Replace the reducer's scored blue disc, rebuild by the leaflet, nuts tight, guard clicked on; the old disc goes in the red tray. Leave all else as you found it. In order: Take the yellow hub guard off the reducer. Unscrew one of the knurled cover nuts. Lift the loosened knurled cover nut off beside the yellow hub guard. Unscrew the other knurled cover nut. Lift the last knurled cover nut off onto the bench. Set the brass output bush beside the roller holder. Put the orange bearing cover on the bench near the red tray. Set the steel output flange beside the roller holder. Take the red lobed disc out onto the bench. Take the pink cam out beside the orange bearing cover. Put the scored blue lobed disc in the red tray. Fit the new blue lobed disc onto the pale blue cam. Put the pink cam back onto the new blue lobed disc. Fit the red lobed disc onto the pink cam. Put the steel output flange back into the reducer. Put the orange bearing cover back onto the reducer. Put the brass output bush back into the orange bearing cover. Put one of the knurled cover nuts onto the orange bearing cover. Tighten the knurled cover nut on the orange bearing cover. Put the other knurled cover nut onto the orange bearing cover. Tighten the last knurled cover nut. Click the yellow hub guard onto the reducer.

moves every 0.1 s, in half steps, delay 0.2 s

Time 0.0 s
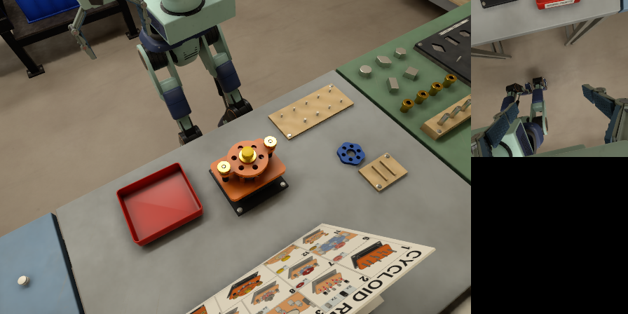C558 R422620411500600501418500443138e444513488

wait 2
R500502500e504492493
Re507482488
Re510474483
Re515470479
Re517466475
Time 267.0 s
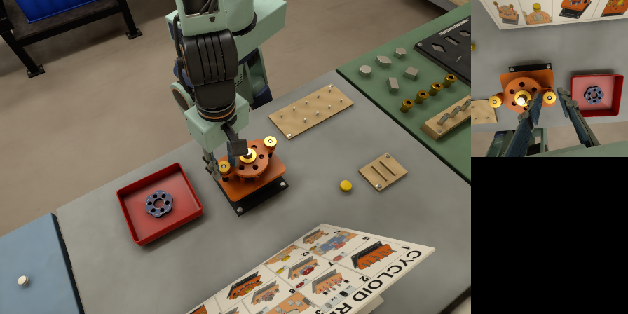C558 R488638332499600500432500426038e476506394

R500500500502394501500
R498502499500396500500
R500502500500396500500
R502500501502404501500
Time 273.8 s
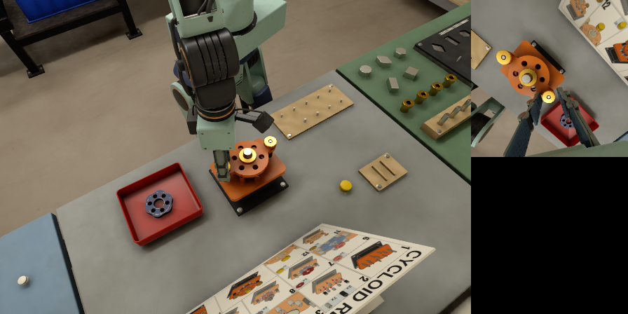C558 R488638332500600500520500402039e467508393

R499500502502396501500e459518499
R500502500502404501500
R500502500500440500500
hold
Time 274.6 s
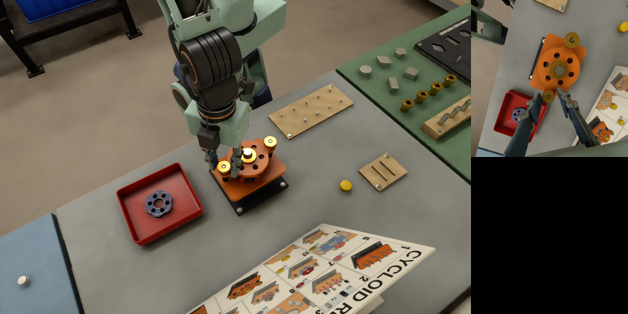C558 R488639333500600500593500462039e458512393

R500500500500522500500
R503500499498556499500
R503500499498588499500
R503498499498602499500
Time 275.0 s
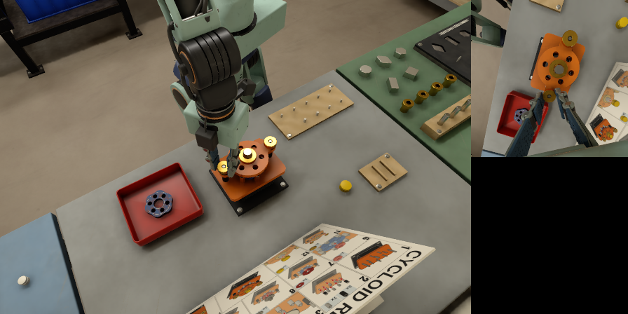C558 R488639333500600500589501455028e459512393

R504498498498604499500
R504498498498606499500
R504498498498604499500e528490500
R505498496498606499500
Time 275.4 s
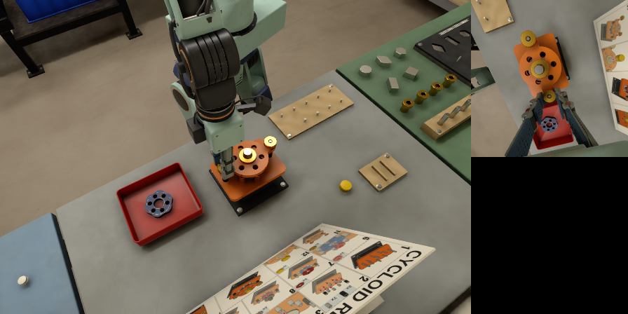C558 R488639333499600501537501407028e467509393

R505498496497606498500
R505498496496604500500
R505498496497604501500
R505498496498606499500
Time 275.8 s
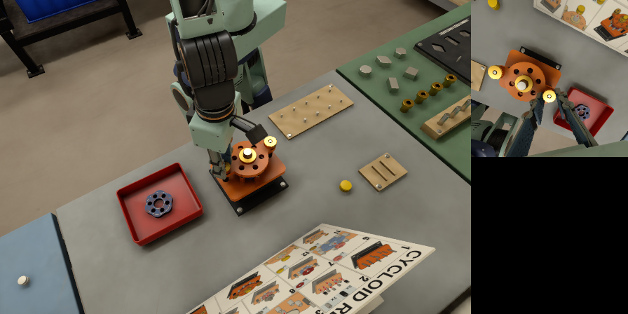C558 R487639333500600501459501409028e473507393

R506498494496606500500
R504498493496604500500
R504498493498606499500e520498502
R504498493498606499500e520498502
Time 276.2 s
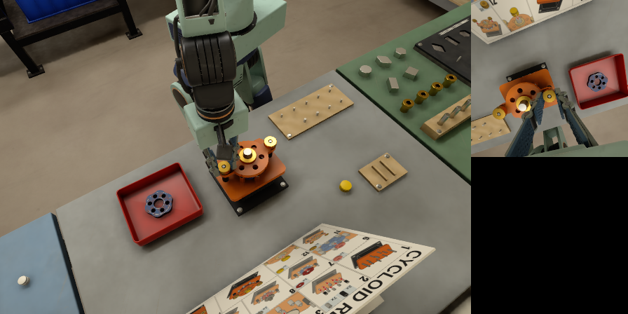C558 R488639333500600501406500465028e480505393

R504498493498604499500e524496502
R504498493497606501500e525496501
R503498495496604500500
R503498495497606498500
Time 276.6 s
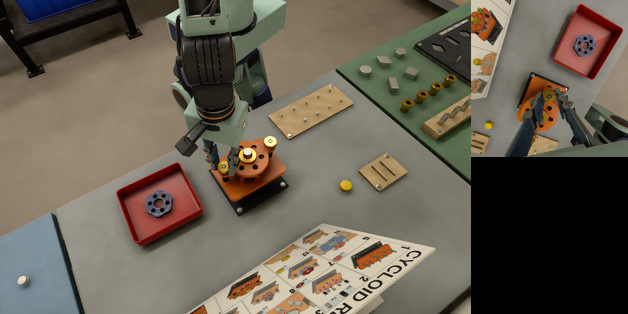C558 R488639333500600501410499543028e485505393

R503498495498604499500
R503498495498604499500
R503498495498606499500
R503498495497608501500
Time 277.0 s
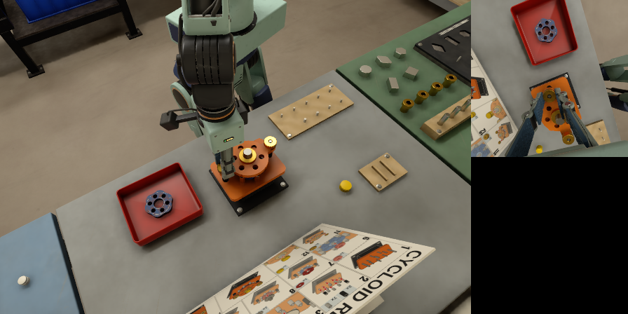C558 R488639333500600501477499597028e491505393

R500498496497608501500
R499498497498608499500
R498498499498600499500e515500502
R500498500500562500500
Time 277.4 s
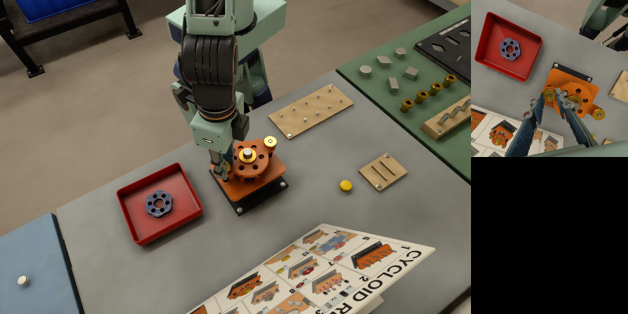C558 R488639333500600501545499589029e496505393

hold
R500500500500506500500
hold
R502500501500504500514
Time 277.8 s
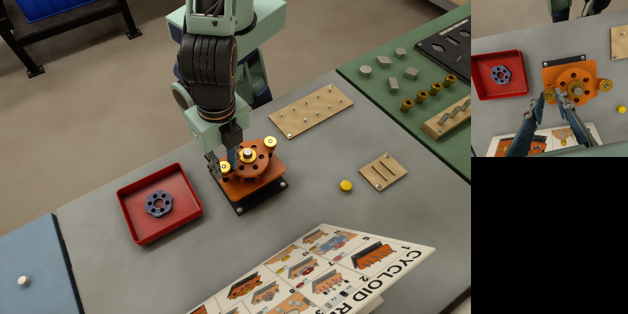C558 R488639332500600500580500559028e498505393

hold
hold
hold
R498498499
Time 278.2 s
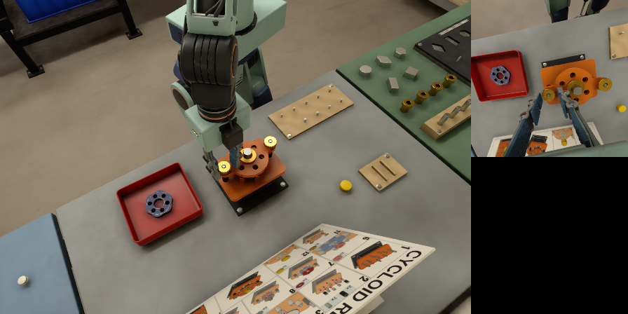C558 R488639332500600500581500558042e498505393

R498486499
R500474500500498500500
R501470503500496500500
R502470501500490500500
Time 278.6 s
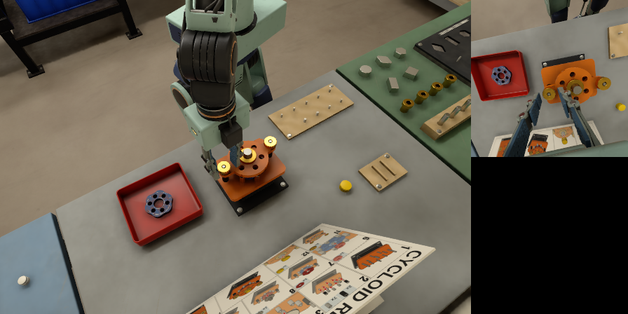C558 R488637332500600500581500558042e498505394

R507466500500472500500
R519466499500452500500
R544482500500436500500
R571506502502424501500
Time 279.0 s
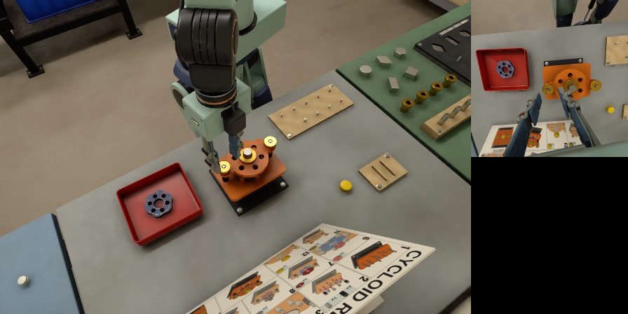C558 R489630332500600500571500570042e497502399

R590522501501418503500
R601530501500412500500
R601532501500412500500
R603532502500412500500
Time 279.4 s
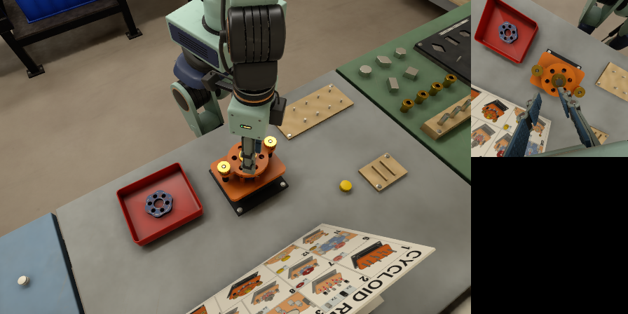C558 R506631333499600500520500598042e499502399

R601530501500412500500e518518469
R601530501500412500500
R601532501501412498500
R605532503501410498500
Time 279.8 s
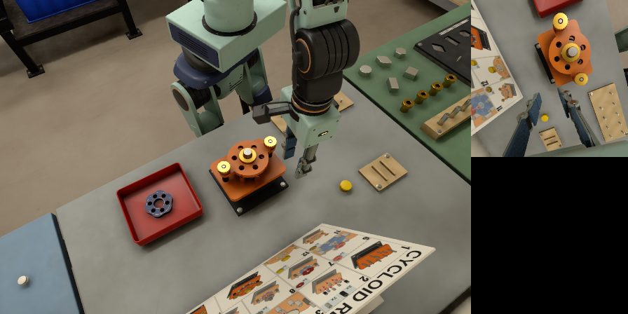C558 R528638333499600500453499588042e505506393

R601530501498412499500
R598534502498412499500
R576542500500420500500
R548548500501430498500
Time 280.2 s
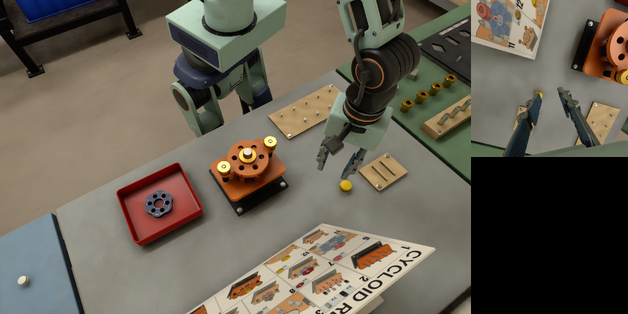C558 R554646334499600500405499530042e514515383

R523542500499450497500
R507534500498470499500
R500526500500486500500
R500518500
